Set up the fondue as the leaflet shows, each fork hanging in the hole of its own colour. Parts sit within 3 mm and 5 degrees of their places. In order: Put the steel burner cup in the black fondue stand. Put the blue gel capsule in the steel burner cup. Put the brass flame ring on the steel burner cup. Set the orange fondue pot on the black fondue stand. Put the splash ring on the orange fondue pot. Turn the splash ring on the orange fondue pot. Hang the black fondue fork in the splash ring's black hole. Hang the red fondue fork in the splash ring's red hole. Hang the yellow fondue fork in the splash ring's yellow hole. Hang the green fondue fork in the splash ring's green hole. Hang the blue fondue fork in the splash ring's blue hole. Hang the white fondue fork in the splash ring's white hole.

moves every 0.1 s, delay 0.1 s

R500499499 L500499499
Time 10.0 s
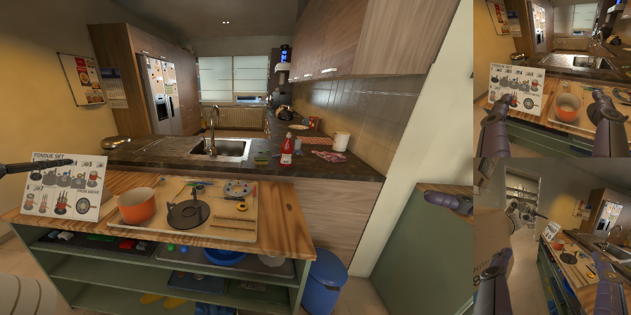C523 R550533274413507548547487587126t500426646i500574647e629533184 L369546346487529595599497514126t500575646i500426647e371566248 E532523

R500496499 L500496499e501493492
R500489498e500489500 L500489499e502480484
R500480498e499480499 L500480498e502471482
R500476498e499477499 L500475497e501471490
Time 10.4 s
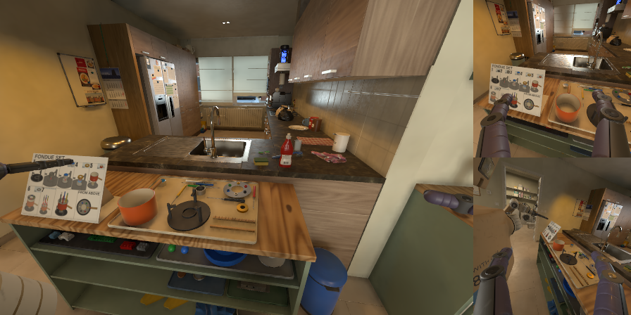C523 R550533275413507548547487587126t500426646i500574647e629534185 L369546346487529595599497514126t500575646i500426647e372565245 E532523

R500475499e499476500 L500474498e500474496
R500477499e499475500 L500477499e500478498
R500485499e499482500 L500485500e500486499
hold
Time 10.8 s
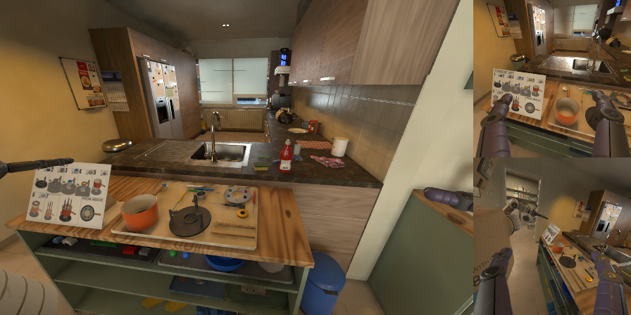C523 R551533275413507548547487587126t500426646i500574647e629533185 L369545346487529595599497514126t500575646i500426647e372562243 E532523

hold
R500499499
hold
hold
B501501501
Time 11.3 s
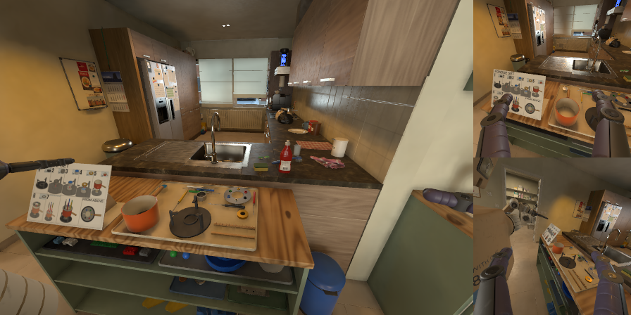C523 R551533275413507548547487587126t500426646i500574647e629531185 L369545347487529595599497514126t500575646i500426647e372561243 E532523

B506507507
B514515516
B522525525
B529533532
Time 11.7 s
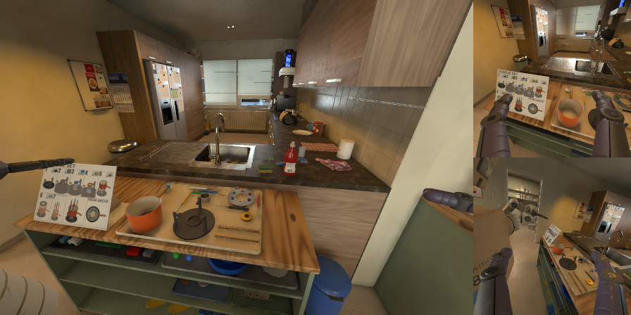C523 R551533275413507548547486587126t500426646i500574647e629532184 L369545347487528595599497514126t500575646i500426647e372562244 E532523

B535540539
B540547546
B542550549
L499500500 B544551550
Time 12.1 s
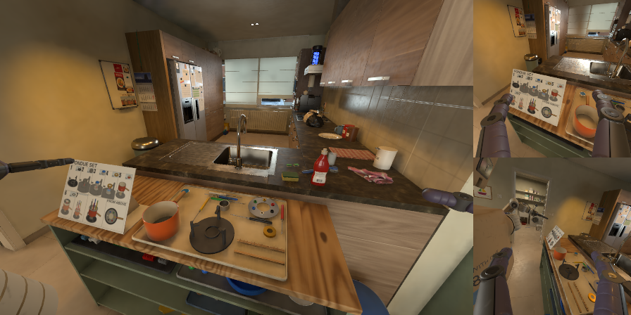C523 R550533275413507548547487587126t500426646i500574647e629531180 L369545347487529595599497514126t500575646i500426647e373562242 E532523

B543550549
B540547546
B537544543
B533537536
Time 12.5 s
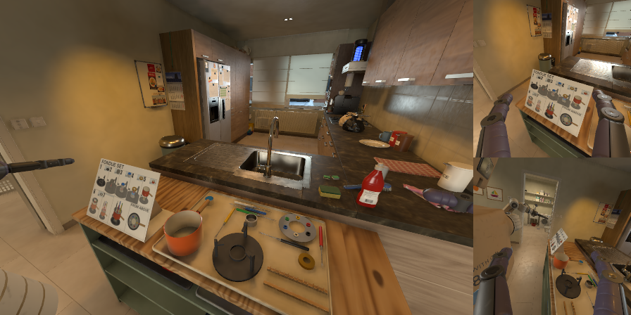C523 R550533275413507548547487587126t500426646i500574647e629531179 L369546346487529595599497514126t500575646i500426647e373561241 E532523

B526529529
B518520520
B509510510
hold
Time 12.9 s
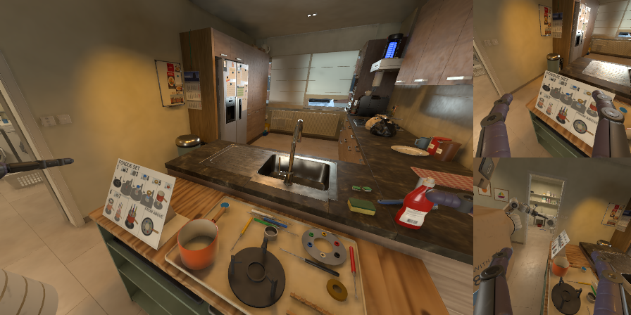C523 R551533274413507548547487587126t500426646i500574647e630532182 L369546346487529595599497514126t500575646i500426647e373561241 E532523

hold
hold
hold
hold
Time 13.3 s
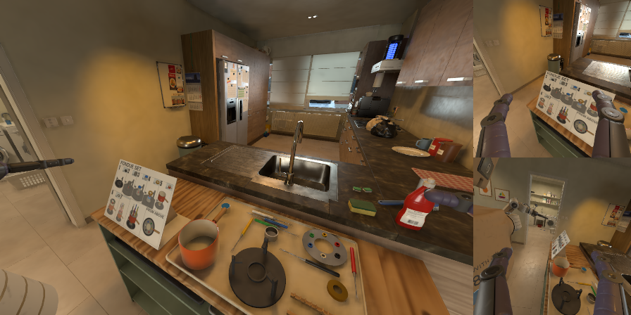C523 R551533275413507548547486587126t500426646i500574647e629532185 L369545347487529595599497514126t500575646i500426647e372562243 E532523

hold
hold
hold
E495510
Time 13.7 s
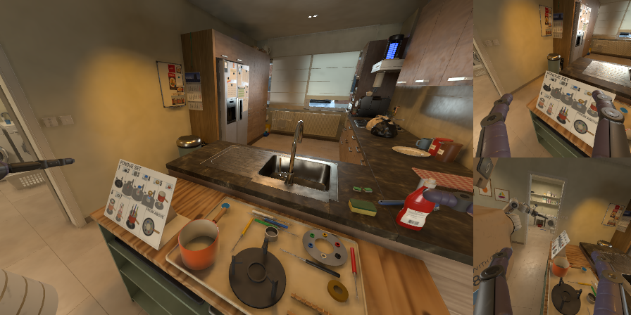C523 R551533275413507548547487587126t500426646i500574647e629531185 L369545347487529595599497514126t500575646i500426647e372561243 E532523

E484535
E472564
E464582
E466576
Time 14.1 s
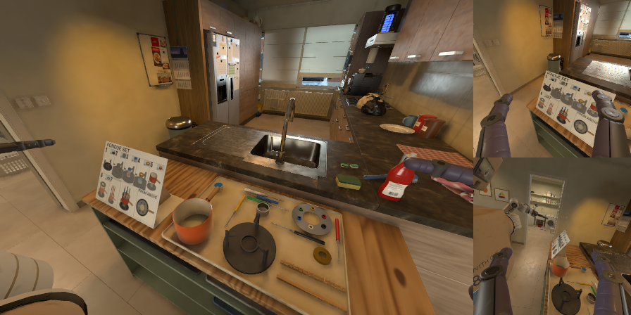C532 R547529280409507542541487590126t500426646i500574647e632528195 L361542338481529594598497521126t500575646i500426647e371558235 E528532

E477551
hold
hold
hold
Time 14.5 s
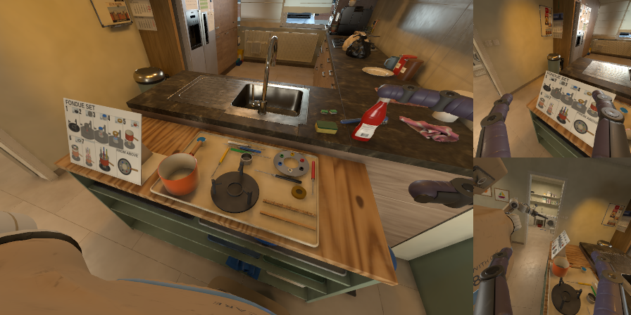C545 R542525286406507533532487594126t500426646i500574647e635524210 L351537326471529591595497531126t500575646i500426647e371554224 E522545

hold
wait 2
L501496503502499496500t500493500i500507500
L502491509503499492500t500488500i500512500
L503485518506498484500t500488500i500512500
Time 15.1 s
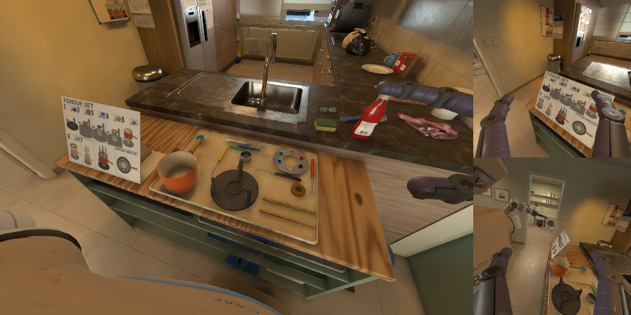C545 R542525286406507532531487594126t500426646i500574647e635523211 L351537327472528592595493531124t500571646i500430647e371553225 E522545

L505481526508497478500t500491500i500511500
L508478532510496472500t500493500i500511500
L510477535511495469500t500495500i500511500
L513478536510495468500t500495500i500511500
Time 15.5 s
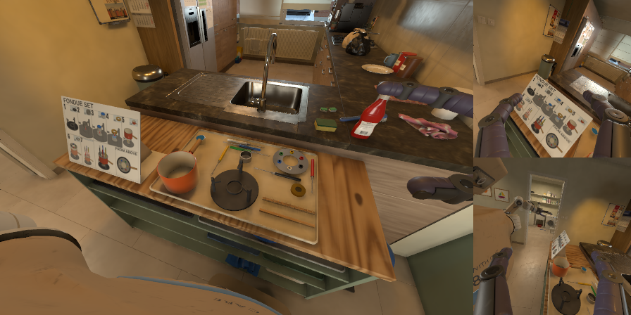C545 R542525286406507533531487594126t500426646i500574647e635523211 L353529339477527594585458532097t500558646i500444647e366547233 E522545

L515480536509496468500t500494500i500504500
L517483535508497468500t500493500i500504500e491491538
L519485535507497467500t500499500i500504500
L520488535506497467500t500493500i500518498
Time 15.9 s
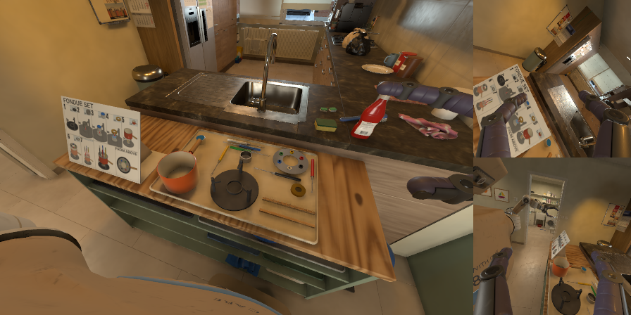C545 R542525286406507533531487594126t500426646i500574647e635523211 L360522355484525596554421529083t500551646i500451647e362541249 E522545

L522490535505497466500t500498500i500501500
L523493533504497467500t500497500
L526495533503496466500
L527497532502496466500
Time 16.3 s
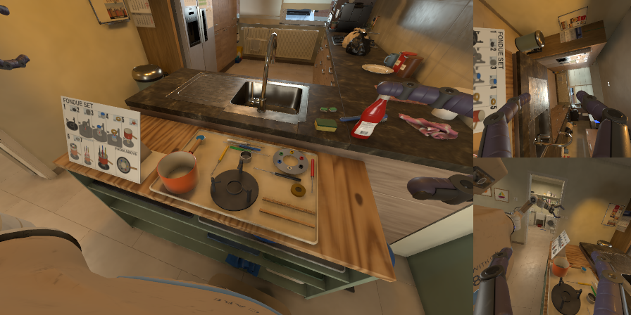C545 R542525286406507533531487594126t500426646i500574647e635523210 L369519370493525597509404525076t500548647i500456647e361537264 E522545

L528499533501497466500
L528502531499497467500
L530504530498496466500
L531506528498495467500
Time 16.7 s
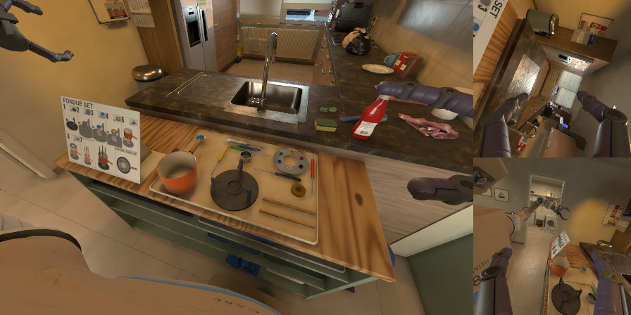C545 R542525286406507533531487594126t500426646i500574647e635523210 L381520384501527596460412525078t500548647i500454647e364535279 E522545

L532509527497495467500
L533511526495495467500
L533513526495495466500
L534515525494494466500
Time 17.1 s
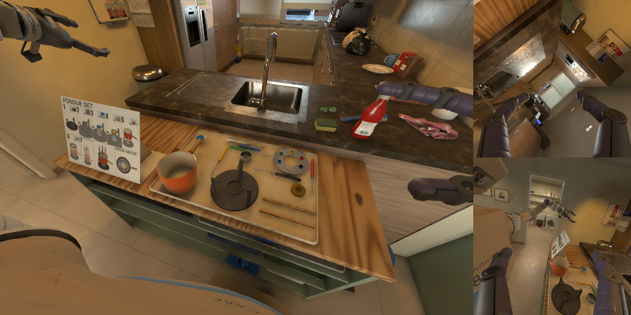C545 R542525286406507533531487594126t500426646i500574647e635523210 L395524396508531595422442525078t500548647i500454647e369534291 E522545

L535517523493494467500
L536519520492494469500
L536521519491493468500e517503523
L537523518490492468500e517501522
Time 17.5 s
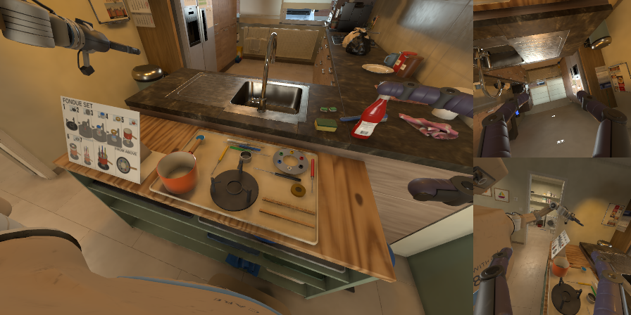C545 R542525286406507533531487594126t500426646i500574647e635523210 L410533406515536592403487521078t500548647i500454647e375535301 E522545

L537524516489492469500e518503522
L537525513488491470500
L538528512488490470500
L538529510487490470500
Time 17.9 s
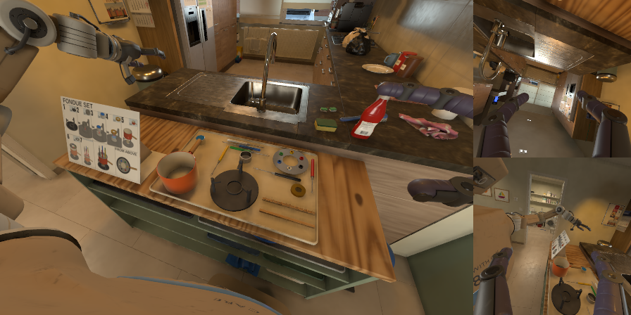C545 R542525286406507532531487594126t500426646i500574647e635523210 L425544413522543588406534507078t500548647i500454647e382537310 E522545

L539531508486490470500
L539531506485489472500
L540533504485488472500
L540534501484487473500
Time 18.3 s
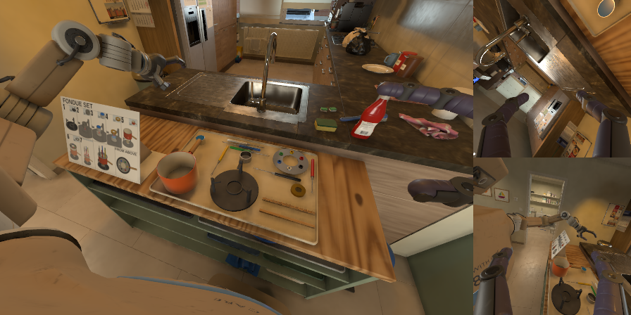C545 R541525286406507532531487594126t500426646i500574647e634523210 L442558417528550582429569482078t500548647i500454647e391542318 E522545

L539534499483487474500
L539536496483486475500
L541538494482486475500
L540538491481485476500
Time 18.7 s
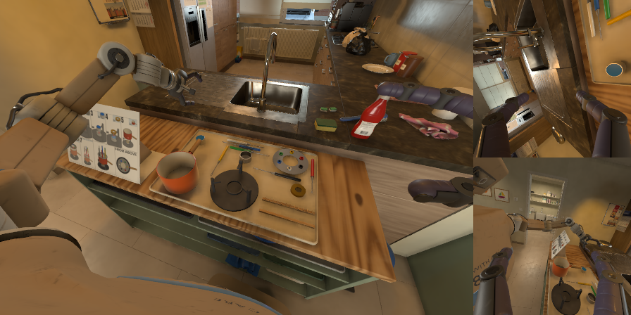C545 R541525286406507532531487594126t500426646i500574647e634523210 L459575417533558574465581453078t500548647i500454647e402549323 E522545

L540537489481484477500
L540538486480484478500
L540538484480484478500
L540540480479482479500e528518502
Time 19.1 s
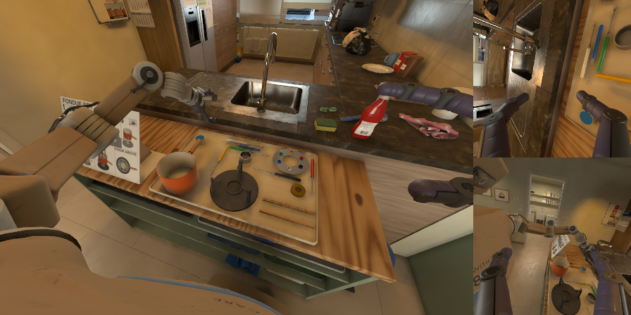C545 R541525286406507532531487594126t500426646i500574647e634523209 L476591412538566564504568427078t500548647i500454647e413557326 E522545

L540539478478482481500
L540539475478481482500
L539538472478481483500
L537538470478482484500
